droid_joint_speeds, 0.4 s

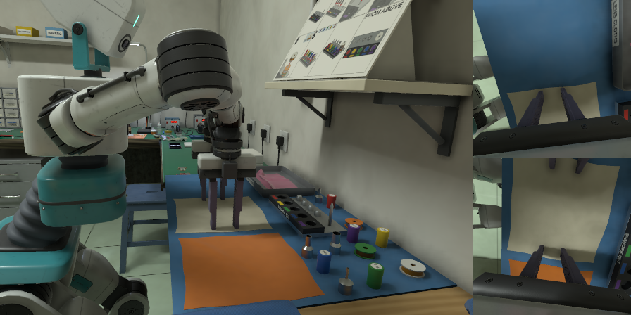R joints 122 54 -122 128 -79 75 -16, 355 -224 14, 0 0 -100, 99 -13 0, 43. L joints 99 8 -96 98 98 -84 -9, 381 -31 13, 0 0 -100, 99 -13 0, 44. Torso joints 208. Base. Camera 132 -877 326, 35 91 -21, 94 -34 4

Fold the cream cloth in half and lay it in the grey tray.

[-0.01, 0.00, 0.00, 0.00, 0.00, -0.01, 0.00, 0.66, -0.01, 0.00, -0.01, 0.00, -0.01, 0.00, 0.00, 0.68, 0.000, 0.000, 0.000, 0.000]
